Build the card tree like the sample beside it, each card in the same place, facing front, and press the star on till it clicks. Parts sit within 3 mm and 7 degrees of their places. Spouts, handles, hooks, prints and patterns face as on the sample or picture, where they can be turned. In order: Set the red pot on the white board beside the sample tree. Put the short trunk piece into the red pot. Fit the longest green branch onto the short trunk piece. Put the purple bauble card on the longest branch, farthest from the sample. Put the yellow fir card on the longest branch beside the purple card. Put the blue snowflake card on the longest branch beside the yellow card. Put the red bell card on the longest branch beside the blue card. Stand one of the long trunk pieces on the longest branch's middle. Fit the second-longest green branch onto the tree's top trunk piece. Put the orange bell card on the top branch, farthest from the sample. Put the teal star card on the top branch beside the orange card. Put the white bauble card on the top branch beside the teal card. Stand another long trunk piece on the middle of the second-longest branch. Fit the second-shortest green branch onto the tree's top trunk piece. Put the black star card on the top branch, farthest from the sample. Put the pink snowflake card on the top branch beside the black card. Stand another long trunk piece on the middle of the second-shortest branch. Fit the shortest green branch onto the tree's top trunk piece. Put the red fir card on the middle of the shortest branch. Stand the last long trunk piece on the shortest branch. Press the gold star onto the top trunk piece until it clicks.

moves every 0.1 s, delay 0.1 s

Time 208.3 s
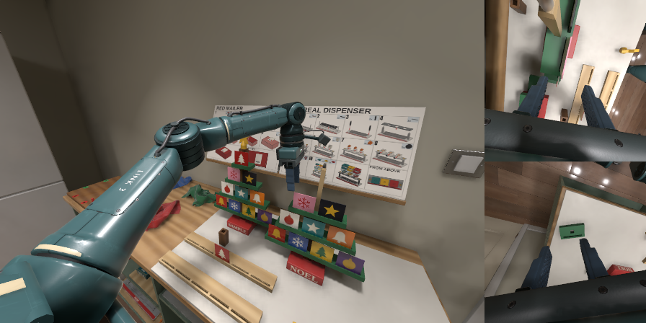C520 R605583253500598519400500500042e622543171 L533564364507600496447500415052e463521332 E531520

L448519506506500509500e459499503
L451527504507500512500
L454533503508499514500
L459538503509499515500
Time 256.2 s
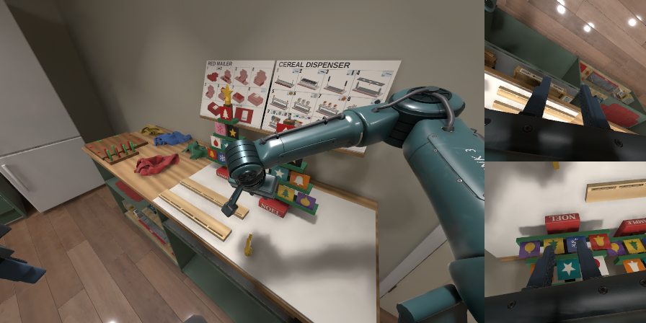C532 R510589336520586547408500539032e570524320 L404581283506598519404500529042e366540207 E486532

R486545474491497504500
R487545474491497504500
R489540477492497503500
R491532481494498502500
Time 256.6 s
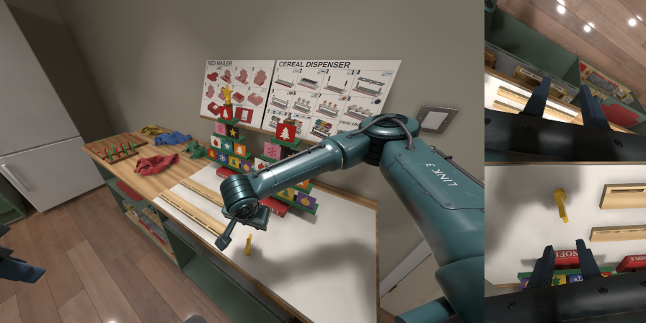C532 R505606326514592537407500535032e567534322 L404581283506598519404500529042e366540207 E486532

R495519489496499501500
hold
R500500500500500501500
hold
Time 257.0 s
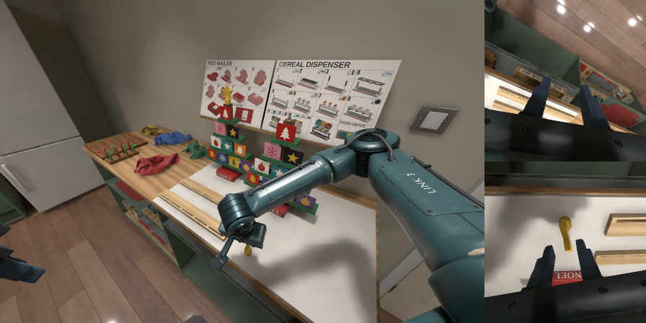C532 R503615321512594532406500534032e565540323 L404581283506598519404500529042e366540207 E486532

hold
R501510505501498500500
R502520509502496501500
R503524510e502509501
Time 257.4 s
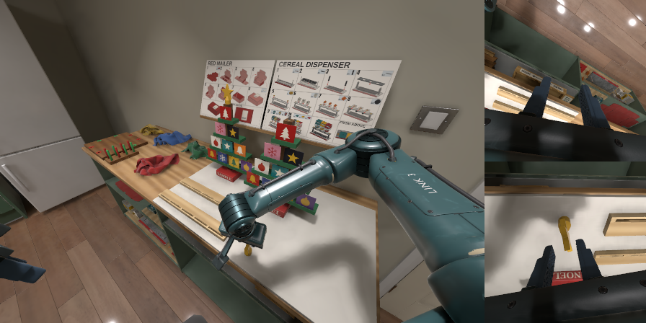C532 R503617323510594533405499532032e566543323 L404581283506598519404500529042e366540207 E486532

R503523509
R502519507
R502514505
R501507502
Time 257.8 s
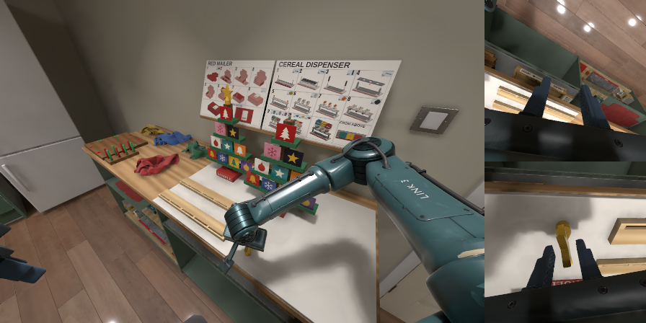C532 R504626326509594534405498530032e566546323 L404581283506598519404500529042e366540207 E486532

R500502501
hold
R500500500500499500468
hold
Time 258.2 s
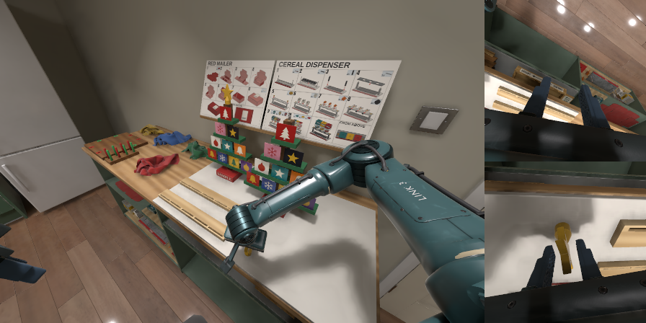C532 R504628326509594534405498530032e566547323 L404581283506598519404500529042e366540207 E486532

hold
hold
hold
hold
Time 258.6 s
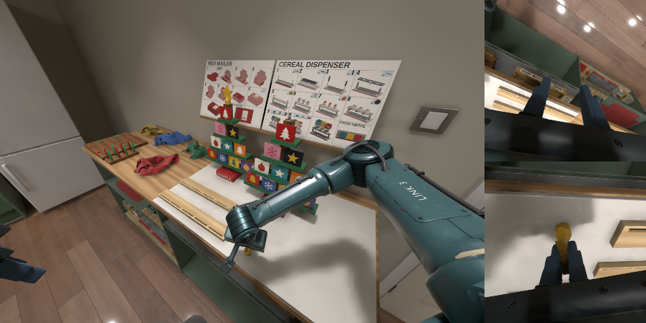C532 R504628326509594534404498529010e566547323 L404581283506598519404500529042e366540207 E486532

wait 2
R501486504500496500500
R502471509500491500500
R504459516500487500500
R507455521499484500500e526469491
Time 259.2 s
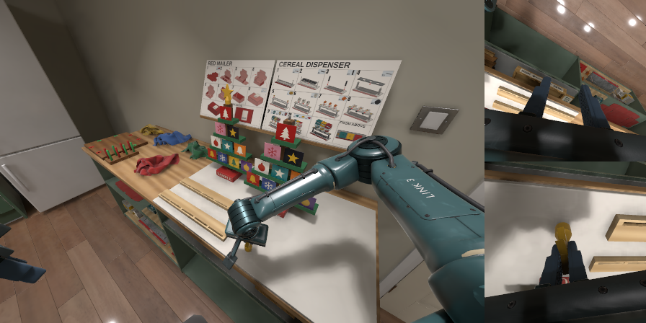C532 R504620329506594535402498521010e571540322 L404581283506598519404500529042e366540207 E486532

R508453524499482500500e527470489
R509452525500482500500e528475487
R510452526500482500500e526478486
R511454524500482500500e525482485
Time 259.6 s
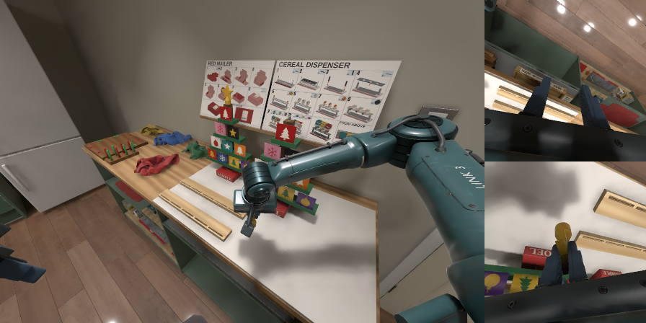C532 R507602338498594535400499499010e581531318 L404581283506598519404500529042e366540207 E486532

R511453524500482500500e522484485
R511452523500482500500
R511452522500483500500
R512452520500483499500
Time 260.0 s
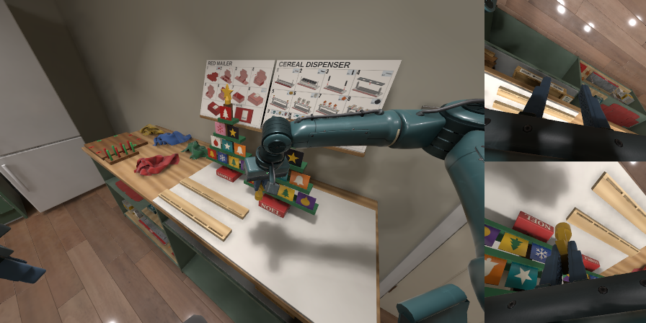C532 R512579349488594533405498470010e592523311 L404581283506598519404500529042e366540207 E486532

R512452519500483499500
R512451518500483500500e504488493
R511451517500484500500e501487495
R511450516500484500500e497487497
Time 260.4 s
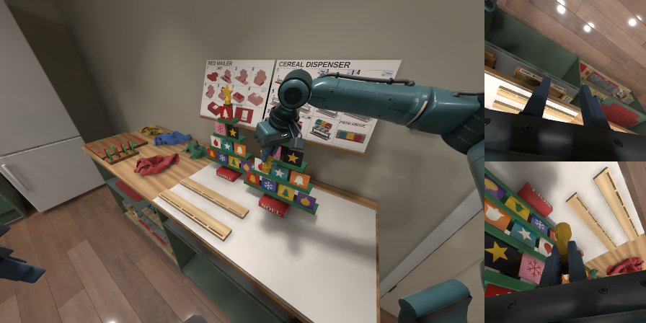C532 R518557357481594529415499447010e594518308 L404581283506598519404500529042e366540207 E486532

R512451516500484500500
R513451516500484500500
R514454518500484499500
R517458520501484499500
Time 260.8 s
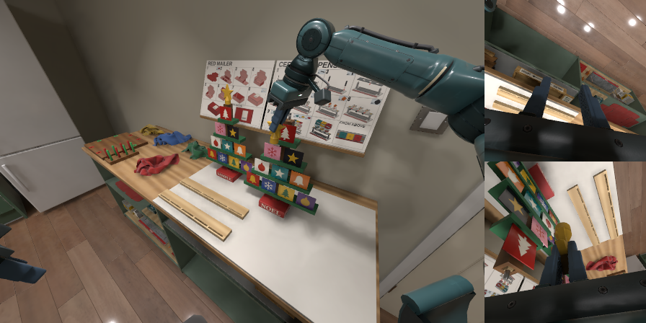C532 R523536363475594523430499429010e590513308 L404581283506598519404500529042e366540207 E486532

R519469522501487500500
R520480521501491500500
R513491514500495500500
R505497505
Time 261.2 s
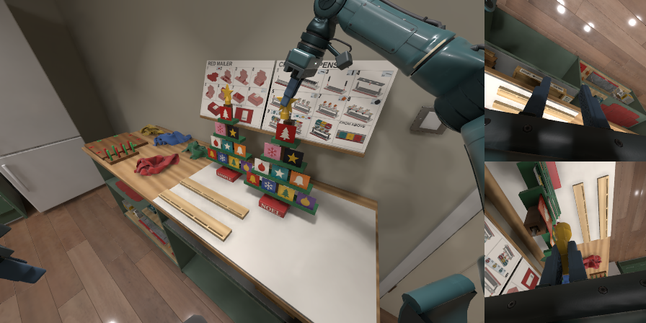C532 R531524372472594519443500418010e585511310 L404581283506598519404500529042e366540207 E486532

hold
hold
R506501511501501500500
R512501521502501501500
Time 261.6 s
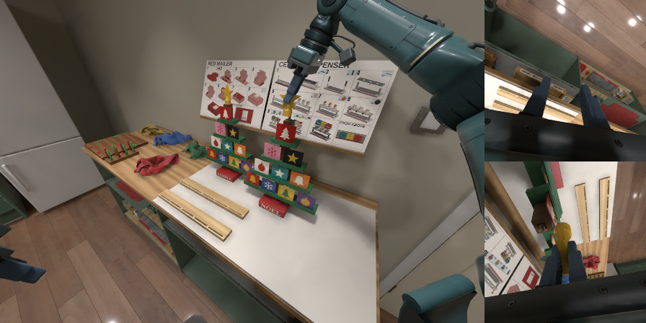C532 R531524373472594519443500418010e584511310 L404581283506598519404500529042e366540207 E486532

R512502521e492498502
R509503514
R504504507
R502508503
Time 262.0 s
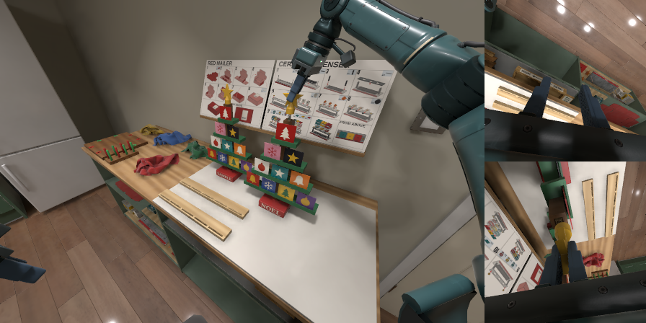C532 R536524380471593521443500418010e581511311 L404581283506598519404500529042e366540207 E486532

R501510501
R500509500
R500505500
hold
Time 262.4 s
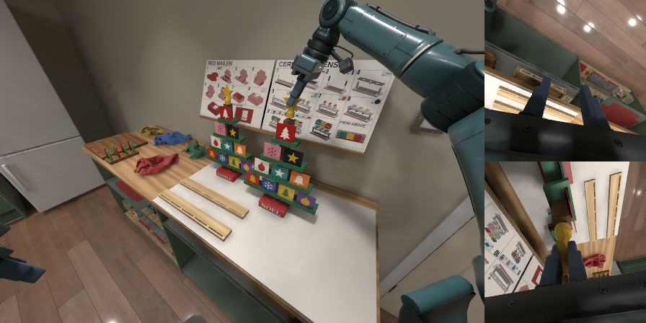C532 R536528381471593521443501418010e583512311 L404581283506598519404500529042e366540207 E486532

R500500500
hold
R500501500
R500503500
R500504500
R500505500
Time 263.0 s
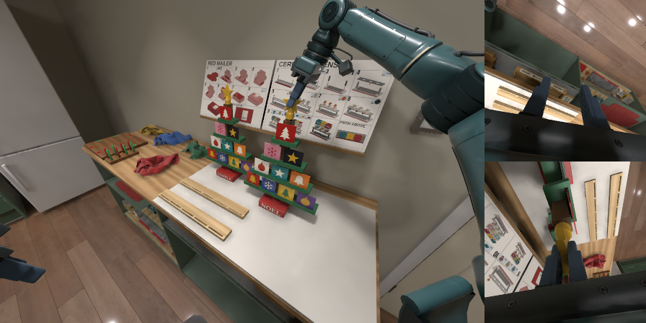C532 R536529381471593521443501418010e584513311 L404581283506598519404500529042e366540207 E486532

R500506500
R500508500500500500500
R500510501
hold
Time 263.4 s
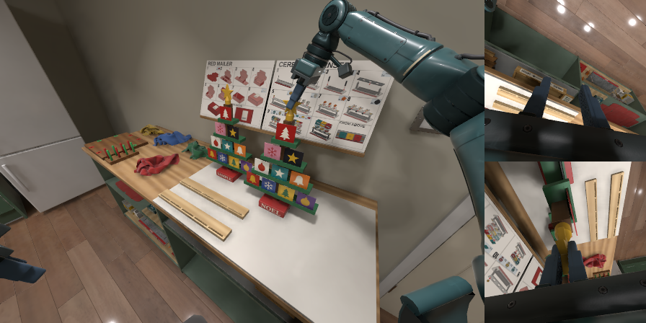C532 R536530381471593522443501418010e585514311 L404581283506598519404500529042e366540207 E486532

R500510501
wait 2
R500504501
R500499501
R500498501
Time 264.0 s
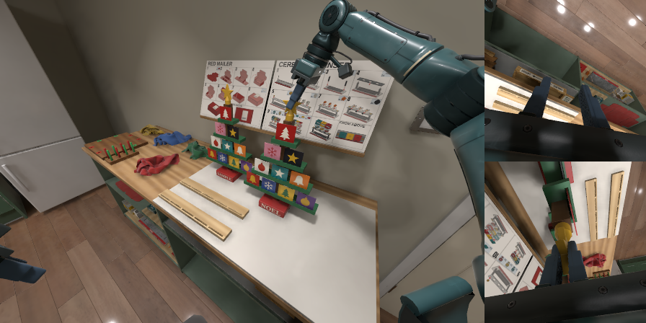C532 R536529381471593522443501418010e584513311 L404581283506598519404500529042e366540207 E486532

hold
hold
hold
R500498500500500500516
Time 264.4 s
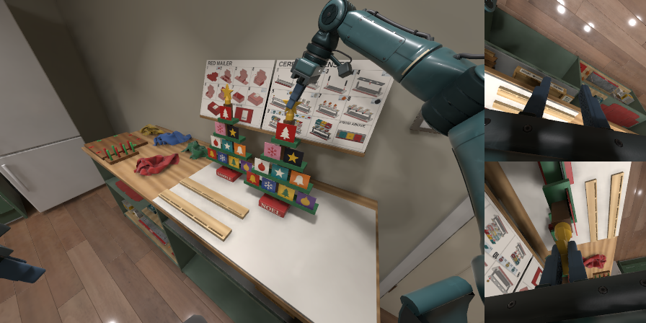C532 R536529381471593521443501418010e584513311 L404581283506598519404500529042e366540207 E486532

hold
hold
hold
R502494498
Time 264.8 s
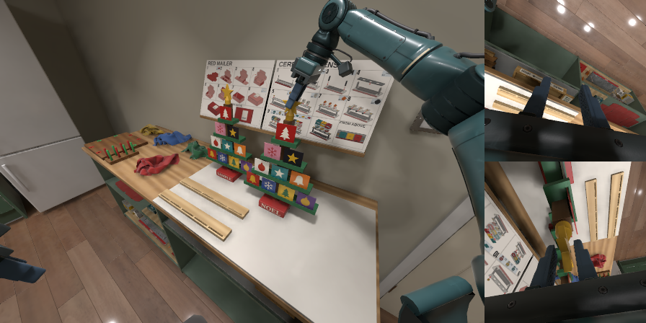C532 R536529381471593522443501418026e584513311 L404581283506598519404500529042e366540207 E486532

R506479495
R509465490500501500500
R507461483499502498500
R499471476497503496500e494480492
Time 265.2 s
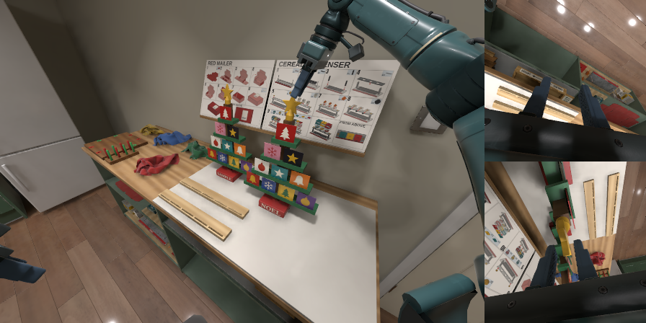C532 R539517377472594521441501419026e582508309 L404581283506598519404500529042e366540207 E486532

R484494468494504493500e501490493
R474515462493506491500e506497496
R470524460492507491500
R469525459492507491500
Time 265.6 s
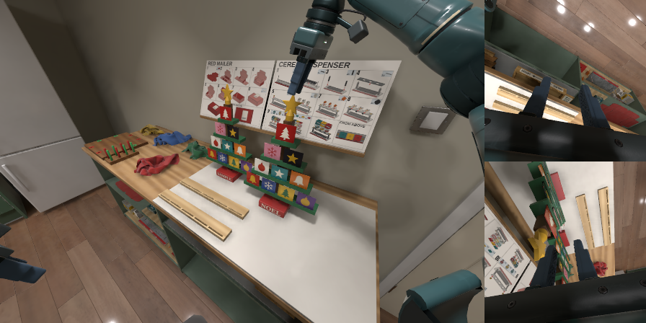C532 R531518364483597516436501423026e582505307 L404581283506598519404500529042e366540207 E486532

R468525458491507491500e493496500
R470523461492507492500e490490498
R476518468493506494500e490491499
R483513477495504496500e491495501
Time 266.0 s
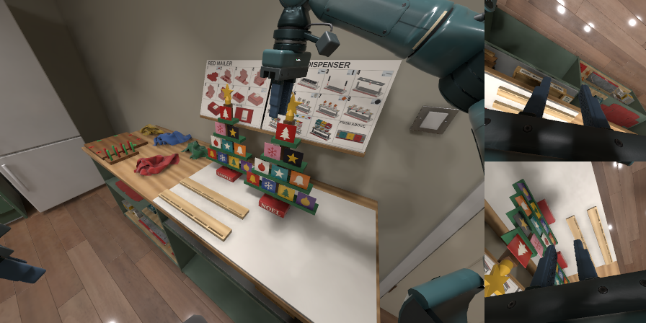C532 R518529345498600505428502431026e579502307 L404581283506598519404500529042e366540207 E486532

R491507489
R497502497499500500500
hold
hold
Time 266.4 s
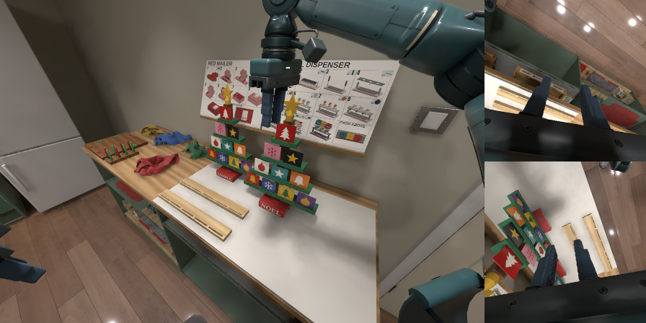C532 R516531342499600502427501432026e578502307 L404581283506598519404500529042e366540207 E486532

hold
hold
hold
hold
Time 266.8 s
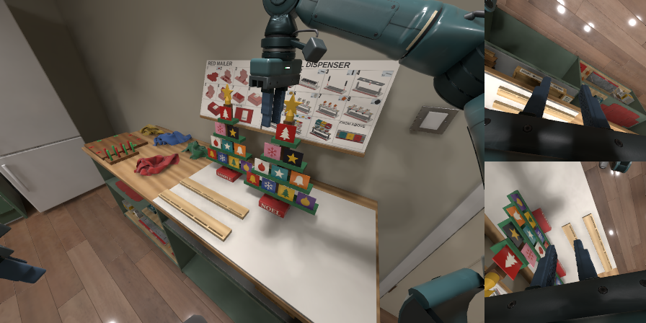C532 R516531342499600502427501432026e578502307 L404581283506598519404500529042e366540207 E486532

hold
hold
hold
hold
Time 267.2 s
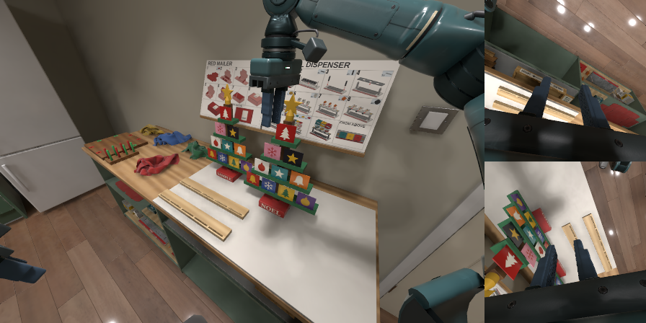C532 R516531342499600502427501432026e578502307 L404581283506598519404500529042e366540207 E486532

done
